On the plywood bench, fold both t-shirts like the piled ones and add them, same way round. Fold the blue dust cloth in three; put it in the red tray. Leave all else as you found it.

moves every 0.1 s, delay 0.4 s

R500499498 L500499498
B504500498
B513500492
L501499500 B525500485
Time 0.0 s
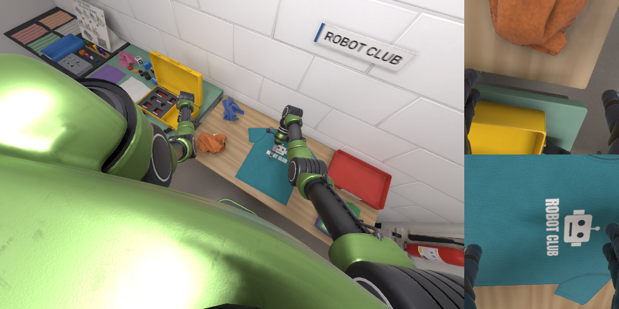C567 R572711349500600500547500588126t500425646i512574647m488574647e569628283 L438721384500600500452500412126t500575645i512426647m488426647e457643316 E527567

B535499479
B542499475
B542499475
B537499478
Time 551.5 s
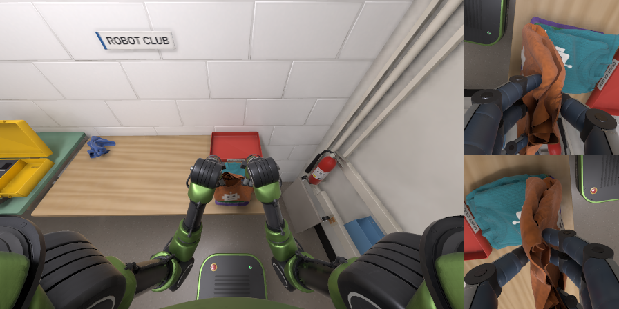C552 R522651332485598509488507401000t500491646i512509648m488508648e554659256 L494651332515598509487493599000t500508646i512494647m488494648e458659258 E500552

R500515524491500500500 L499515524491501500500
R500515524491500500500 L499515524491500500500
R499515524491499500500 L499515524491501499500
R500515524491499499500 L499515524491501499500
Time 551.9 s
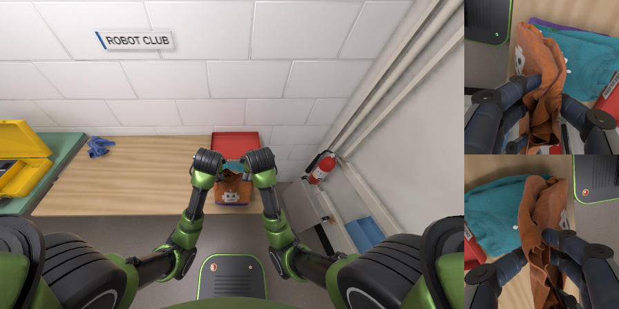C552 R522657340484599498489496401000t500491645i512509648m488508648e552657263 L494657340515599498488504599000t500508646i512494647m488494648e460657265 E500552

R500516524491499499500 L500516523491501499500
R499516523491499500500 L500516523491500500500
R499517523491499500500 L499517523491500500500
R499517523490499500500 L499516523491501500500
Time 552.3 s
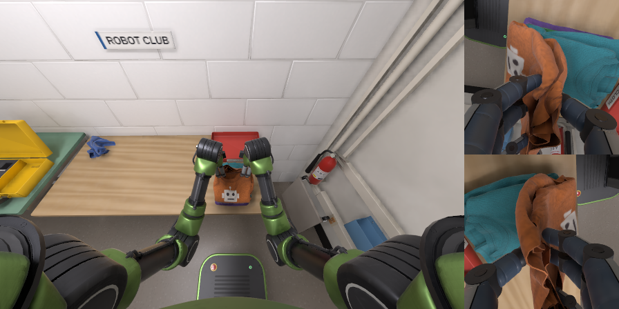C552 R522661347484598489489487401000t500491645i512509648m488508648e551655269 L494662347515598489488513598000t500508646i512494647m488494648e461655271 E500552

R500517523490500500500 L499517523490501500500
R500517522490500500500 L499517522490501499500
R500517522490500500500 L499518522490501499500
R500518521490499500500 L499518521490500499500
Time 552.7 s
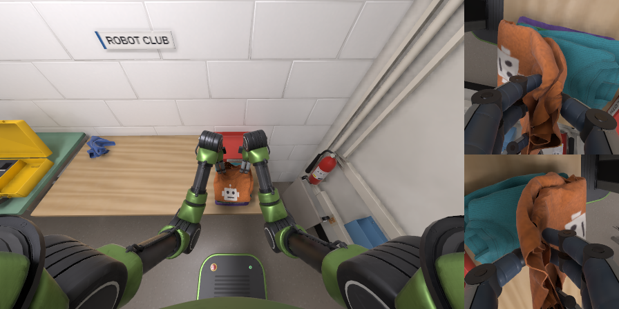C552 R521667355485596478491476403000t500491645i512509648m488508648e549652278 L494667354516596478489524596000t500508646i512494647m488494648e463652279 E500552

R499519521490499500500 L499519521490500500500
R500520520491499500500 L500520520490501500500
R500521520491499500500 L500521520491501500500
R500522518491499500500 L500522519491501500500
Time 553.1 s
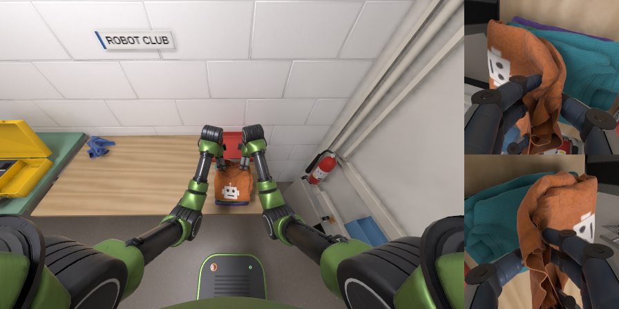C552 R521674363485592464491463408000t500492645i512509648m488508648e548646289 L494674363516592465491537592000t500508646i512494647m488494648e464646290 E500552

R499522517491500500500 L499521517491500500500
R499518514492500500500 L499518514493500499500
R500514510494500500500 L499513510495500499500
L500508505
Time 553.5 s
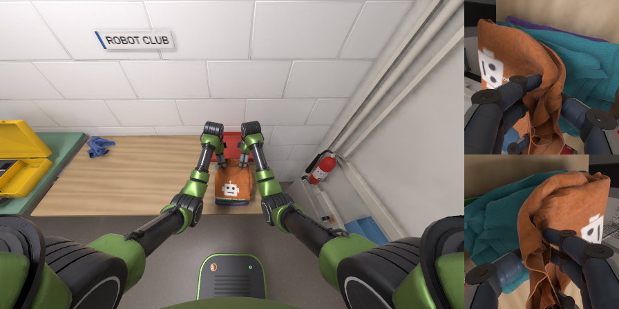C552 R521681370485587454492452412000t500492645i512509648m488508648e547639298 L494681369515587454491548587000t500508646i512494647m488494648e465640299 E500552

R501503501 L500503501499500500500
hold
R500499499
hold
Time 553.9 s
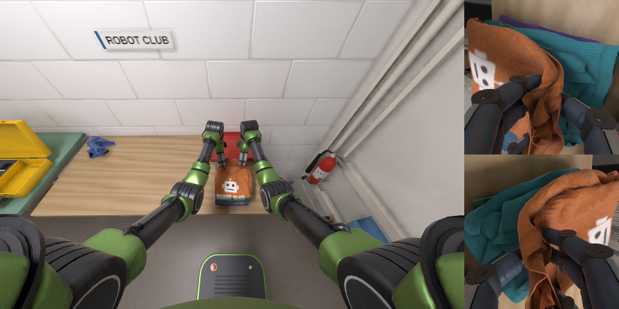C552 R521686374486583446493445417000t500492645i512509648m488508648e546634304 L494686374515583447492555583000t500508646i512494647m488494648e466635304 E500552

hold
hold
hold
hold
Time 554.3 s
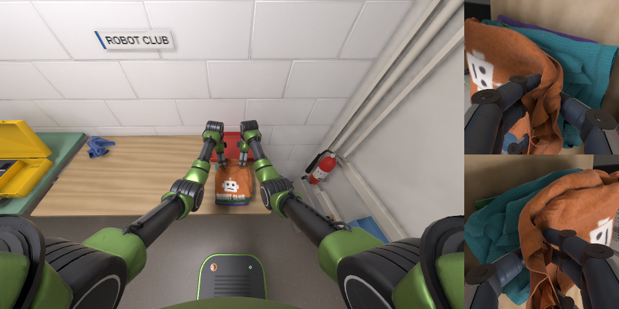C552 R521687374486582445493444417000t500492645i512509648m488508648e546633305 L494687374515583446492556583000t500508646i512494647m488494648e466634306 E500552

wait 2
R500501500499500500500 L500501500499500500500
R500504502498500500500 L500504502498500500500
R500507504497500500500 L500506504497501500500
R500509506496500500500 L500508506496501500500
R500510507496499500500 L500509507496501500500
R500510506496499500500 L500510506495500500500
R500508505497500500500 L500508505
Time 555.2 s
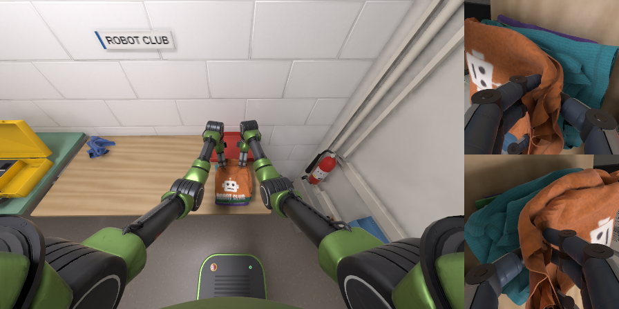C552 R521688375486582445493443418000t500492645i512509648m488508648e546632306 L494688375515582445492557582000t500508646i512494647m488494648e466633307 E500552

R500505503497500500500 L499506503497500500500
hold
R500500499
L500499499
